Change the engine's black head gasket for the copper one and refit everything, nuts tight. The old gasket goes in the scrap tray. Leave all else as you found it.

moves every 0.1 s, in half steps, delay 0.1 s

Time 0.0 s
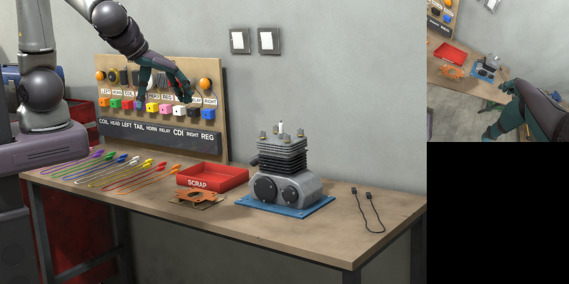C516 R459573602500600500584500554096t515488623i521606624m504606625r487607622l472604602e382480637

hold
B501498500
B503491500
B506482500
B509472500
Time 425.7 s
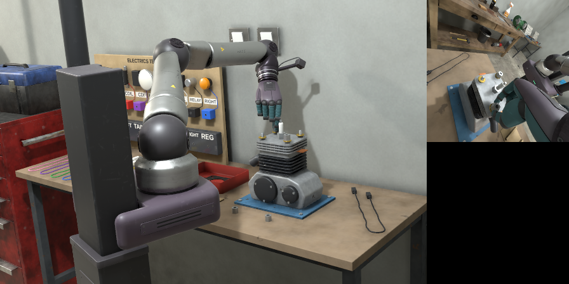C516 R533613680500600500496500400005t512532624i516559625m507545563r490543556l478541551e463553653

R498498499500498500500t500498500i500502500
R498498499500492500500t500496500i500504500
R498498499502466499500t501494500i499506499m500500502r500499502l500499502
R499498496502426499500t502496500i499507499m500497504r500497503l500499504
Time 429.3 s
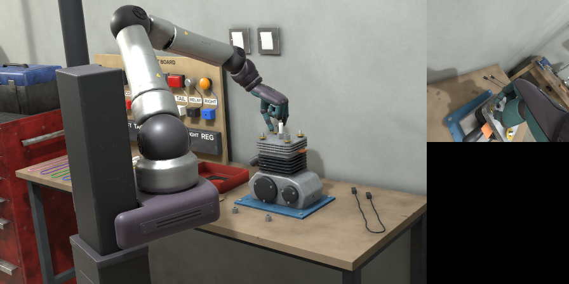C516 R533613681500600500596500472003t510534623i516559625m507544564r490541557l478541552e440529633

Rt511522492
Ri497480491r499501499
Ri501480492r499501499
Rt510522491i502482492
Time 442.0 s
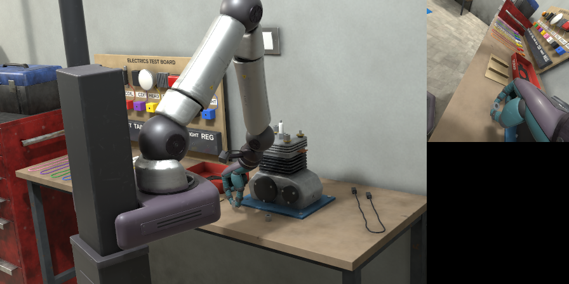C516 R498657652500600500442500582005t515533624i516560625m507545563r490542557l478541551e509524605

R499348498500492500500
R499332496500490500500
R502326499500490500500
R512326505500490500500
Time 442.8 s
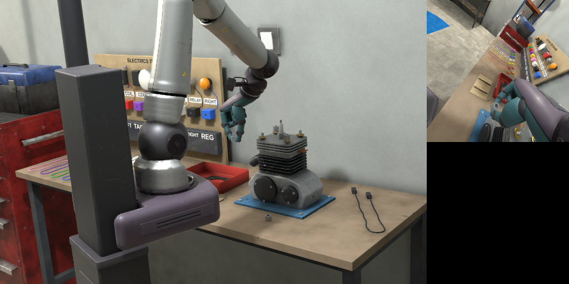C516 R502610655501600500427500569005t515533624i516560625m507545563r490542556l478542551e477505586

R585476556499398502500
R588494557501398502500
R575508548501412502500
R555520535500438500500
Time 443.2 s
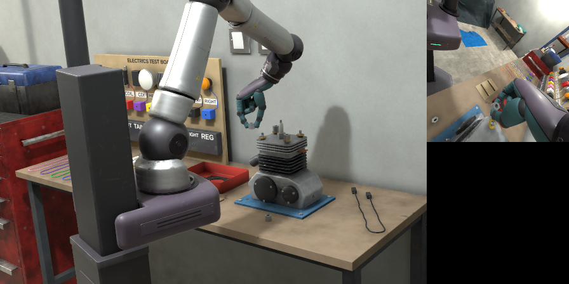C516 R516605664500600500402500520005t515533624i516560625m507545563r490542556l478542551e492512600

R532524520500464500500
hold
R506508500
R502502499
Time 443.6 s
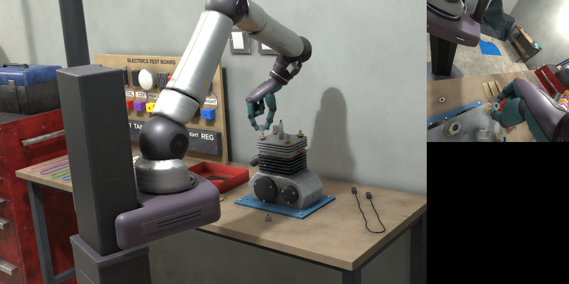C516 R521609668500600500400500499005t515533624i516560625m507545563r490542556l478542551e501520608

hold
hold
R499504496
R499510496
R499516496
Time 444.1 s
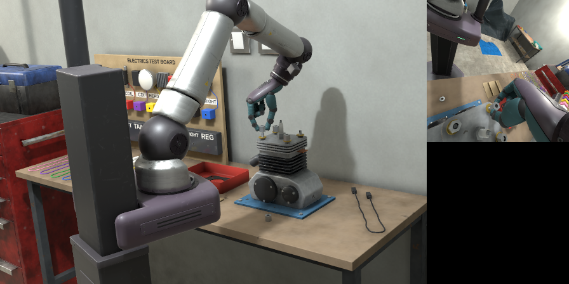C516 R522609668500600500400500499005t515533624i516560625m507545563r490542556l478542551e501521609

R499516496
hold
hold
hold
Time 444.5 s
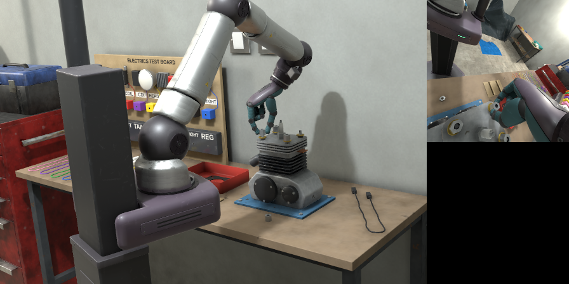C516 R522612668500600500400500499005t515533624i516560625m507545563r490542556l478542551e502521609

hold
R499500498500544500500t501516495i502485495l500500501
R499500498500588500500t502519493i503483494
R501498498500626500500t502520493i503483494e452448442
R501498498500640500500r500501500l501500500
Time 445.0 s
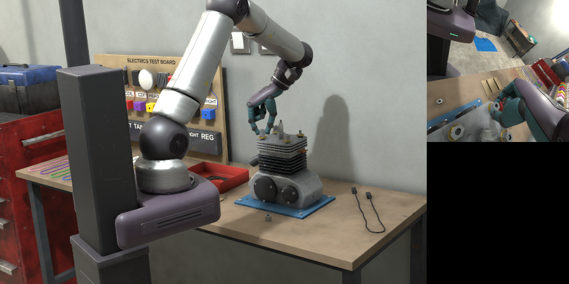C516 R522612668500600500401500516005t515533624i516559625m507545562r490543556l478542551e501519607

R501498498500644500500t503519493
R501500498501644498500t503518494i502484494
R501500496501644498500t503517495i502486495
R499500496501642498500t502516495
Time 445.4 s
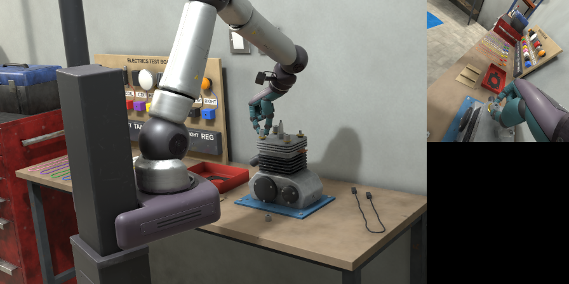C516 R522612668500600499440500580004t515533624i516559625m507545562r490543556l478542551e490511597

R499498496502628499500t502515495i502488496
R499500496502612499500t502514495
R499500496500598500500t503513496i501490497
R499500498499584498500t503512496
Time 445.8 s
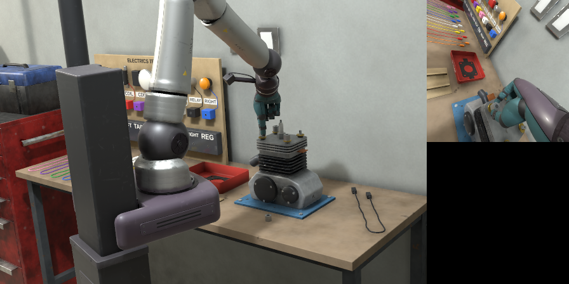C516 R522612668499600500509500600005t514533624i516560625m507545562r490543556l478542551e476505590

R499500498499572498500t503513496i502488496
R499500498499564498500
R499500498499560498500
R499500498500560500500
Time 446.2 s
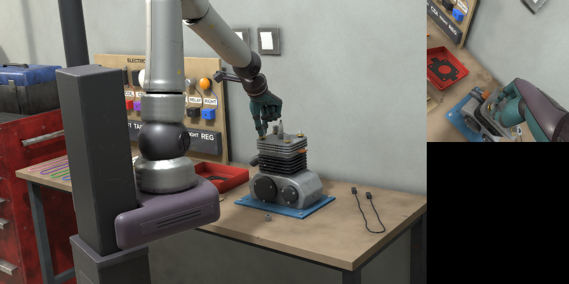C516 R522612667500600499550501586005t515533624i516560625m507545562r490543556l478542551e468504590

R498500499500564500500t503514496i502487496e429510544
R499500498500568500500e422516550
R499500498499574498500
R499500498499580498500t503513496e403536571
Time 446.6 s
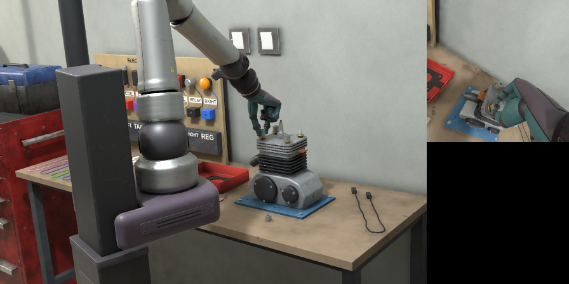C516 R522612667499600500576501565004t515534624i516560625m507545562r490543556l478542551e457505595

R499498498499600496500t503512496i501488496
R499498498499620498500t503511496i501489496
R499498498498636499500t503511497i502490497
R500498500498644499500
